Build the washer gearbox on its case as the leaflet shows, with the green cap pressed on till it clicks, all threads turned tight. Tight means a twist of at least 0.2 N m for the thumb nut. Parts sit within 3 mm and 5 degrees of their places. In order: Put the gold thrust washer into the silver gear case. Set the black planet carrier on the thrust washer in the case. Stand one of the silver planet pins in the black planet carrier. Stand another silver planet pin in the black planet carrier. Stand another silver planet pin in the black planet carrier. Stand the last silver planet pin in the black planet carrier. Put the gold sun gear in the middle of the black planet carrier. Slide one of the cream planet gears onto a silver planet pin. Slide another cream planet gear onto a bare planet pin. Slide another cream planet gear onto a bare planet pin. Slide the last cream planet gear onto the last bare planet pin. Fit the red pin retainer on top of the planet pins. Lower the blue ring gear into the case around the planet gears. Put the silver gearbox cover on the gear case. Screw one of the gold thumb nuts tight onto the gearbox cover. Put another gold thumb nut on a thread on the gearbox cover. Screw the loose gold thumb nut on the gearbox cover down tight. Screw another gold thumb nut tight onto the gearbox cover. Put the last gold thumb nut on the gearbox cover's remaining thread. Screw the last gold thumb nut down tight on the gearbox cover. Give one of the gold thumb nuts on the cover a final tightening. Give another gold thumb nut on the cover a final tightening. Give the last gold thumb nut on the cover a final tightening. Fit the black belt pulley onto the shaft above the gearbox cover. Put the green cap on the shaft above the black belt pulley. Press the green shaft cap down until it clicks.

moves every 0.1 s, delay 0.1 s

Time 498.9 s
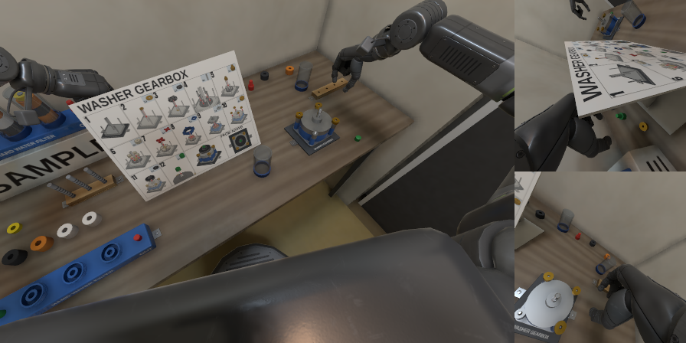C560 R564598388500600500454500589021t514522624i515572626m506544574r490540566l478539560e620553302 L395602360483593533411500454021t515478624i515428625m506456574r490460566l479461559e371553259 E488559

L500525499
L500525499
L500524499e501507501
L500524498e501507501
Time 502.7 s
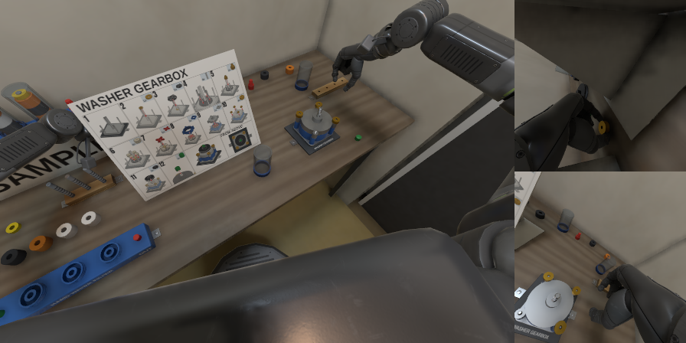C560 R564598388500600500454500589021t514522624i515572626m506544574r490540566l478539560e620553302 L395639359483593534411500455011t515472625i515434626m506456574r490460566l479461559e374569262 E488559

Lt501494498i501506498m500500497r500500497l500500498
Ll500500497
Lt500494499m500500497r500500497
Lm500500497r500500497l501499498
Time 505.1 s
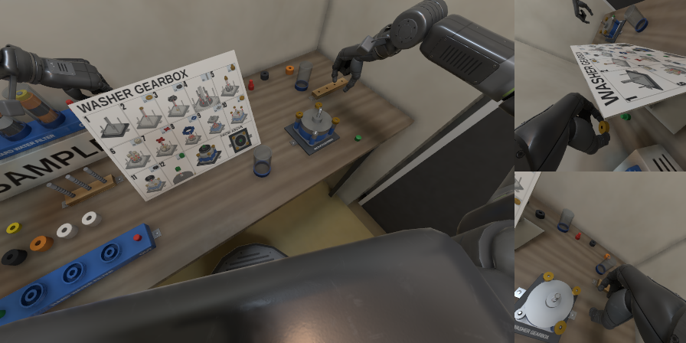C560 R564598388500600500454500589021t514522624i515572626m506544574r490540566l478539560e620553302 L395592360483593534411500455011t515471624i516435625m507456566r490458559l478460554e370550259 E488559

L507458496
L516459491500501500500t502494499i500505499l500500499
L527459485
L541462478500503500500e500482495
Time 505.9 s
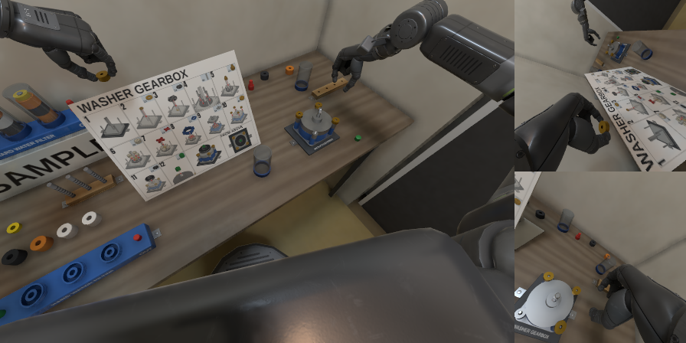C560 R564598388500600500454500589021t514522624i515572626m506544574r490540566l478539560e620553302 L418567348484593534409499459010t516471624i515435625m507456566r490458559l478460553e370539257 E488559

L549547474500503499500t499495499e498511499
L544555475500503499500e501513502
Re500498500 L543556476500503499500e502513508
L544556476500503500500
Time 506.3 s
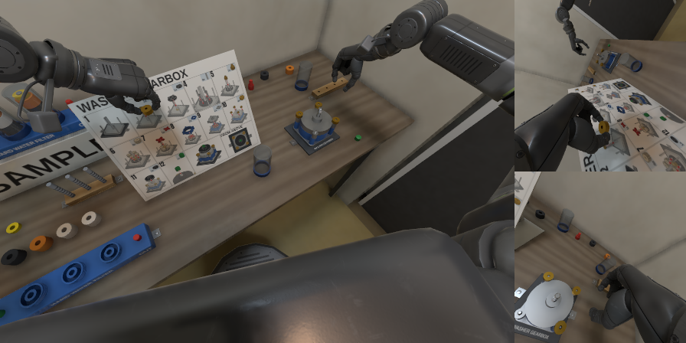C560 R564598388500600500454500589021t514522624i515572626m506544574r490540566l478539560e620553302 L437585339486593535407500462011t515471625i515435625m507456566r490458559l478460553e370542257 E488559

L544555476500503500500
L544556475500504500500
L544555476500503499500
L544555476500503499500
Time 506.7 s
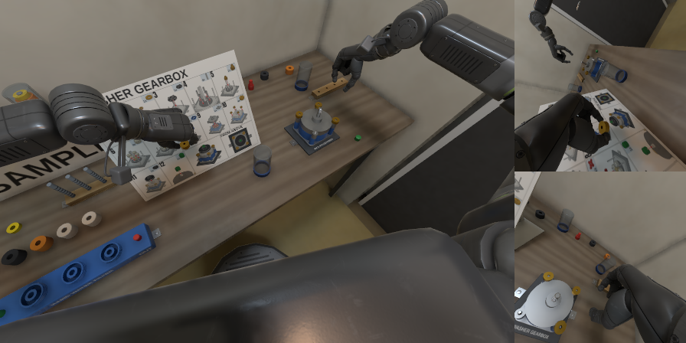C560 R564598388500600500454500589021t514522624i515572626m506544574r490540566l478539560e620553302 L454607330487593535406500466011t515471625i515435625m507456566r490458559l478460553e372550264 E488559

L543554477500503499500
L539551478
L534545481501502500500
L525536485e518533511
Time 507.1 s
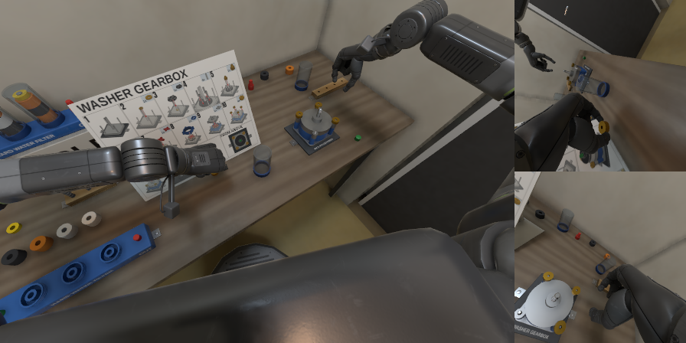C560 R564598388500600500454500589021t514522624i515572626m506544574r490540566l478539560e620553302 L471627322489593535405500469011t515471625i515435625m507456566r490458559l478460553e379565273 E488559

L517527490501501500500e513523507
L507515495
hold
hold
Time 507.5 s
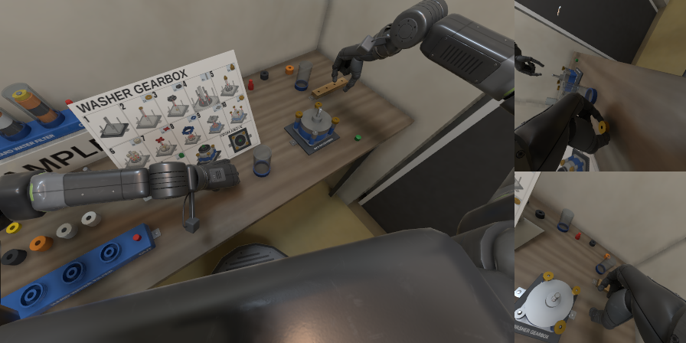C560 R564598388500600500454500589021t514522624i515572626m506544574r490540566l478539560e620553302 L477637319489593536404500471011t515471625i515435625m507456566r490458559l478460553e385575276 E488559

hold
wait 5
L499501499
L499503499
L499505499
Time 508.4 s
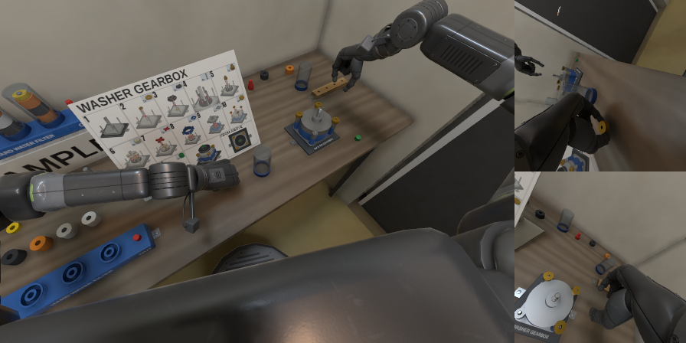C560 R564598388500600500454500589021t514522624i515572626m506544574r490540566l478539560e620553302 L477637319489593536404500471011t515471625i515435625m507456566r490458559l478460553e385575276 E488559

L499505500
L499504500
L499503499
hold
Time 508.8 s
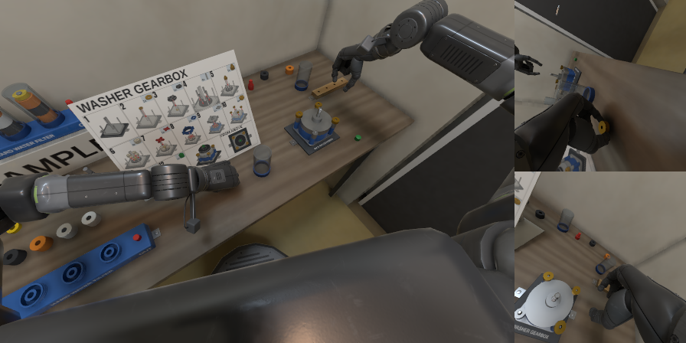C560 R564598388500600500454500589021t514522624i515572626m506544574r490540566l478539560e620553302 L477639319489593536404500470011t515471625i515435625m507456566r490458559l478460553e385576276 E488559

hold
hold
Lt500496499i501504499
Lt500499500i500501500
Lt500501500i500499500
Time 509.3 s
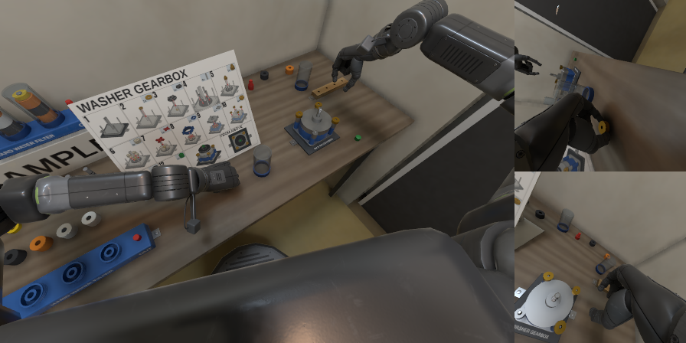C560 R564598388500600500454500589021t514522624i515572626m506544574r490540566l478539560e620553302 L477640319489593536404500471011t515471625i515435625m507456566r490458559l478460553e385577276 E488559

Lt500501500i500499500
Lt500502500i500498500
Lt500503500i500497500
Lt500506500i500495500m500500501r500500501l500500501
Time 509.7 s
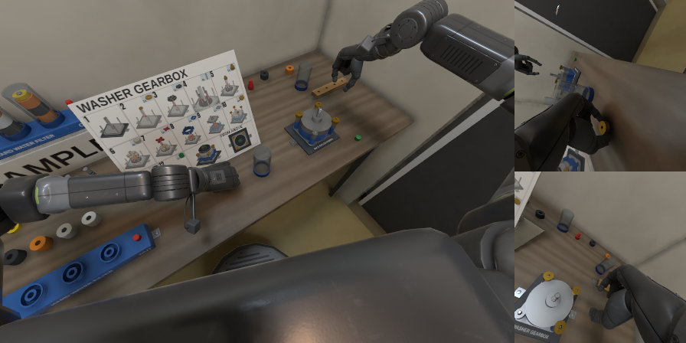C560 R564598388500600500454500589021t514522624i515572626m506544574r490540566l478539560e620553302 L477639319489593536404500471013t515473625i515433626m507456566r490458559l478460553e385577276 E488559

Lm500501503r500501503l500500502
Lt500503500m500500506r500502503
Lm500500506r500502503l500500502
Lr500500502
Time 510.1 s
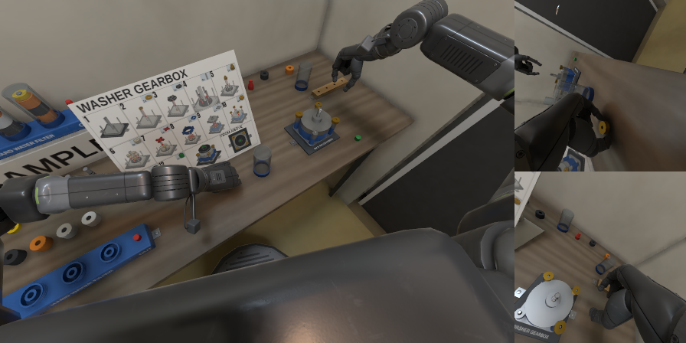C560 R564598388500600500454500589021t514522624i515572626m506544574r490540566l478539560e620553302 L477639319489593536404500471021t515478625i515428626m507457569r490459561l478460555e385577276 E488559

Lr500500502l500500502
Lr500500502
Lr500500502l500500502
L499498499l501501503
L499491499m499500501l501501502
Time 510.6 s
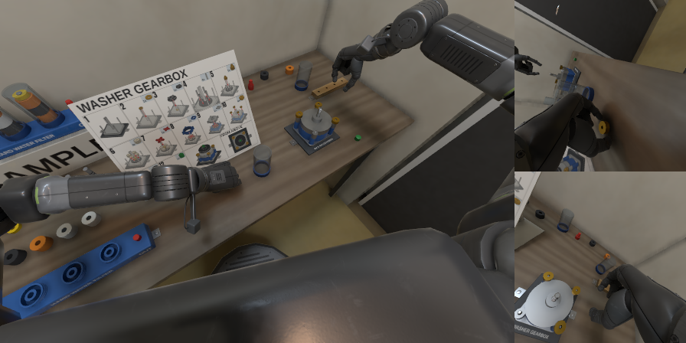C560 R564598388500600500454500589021t514522624i515572626m506544574r490540566l478539560e620553302 L477639319489593536404500471021t515479625i515428626m507457573r490460565l478460558e385577276 E488559

L499483499
L500478499
L499478499
L499485499
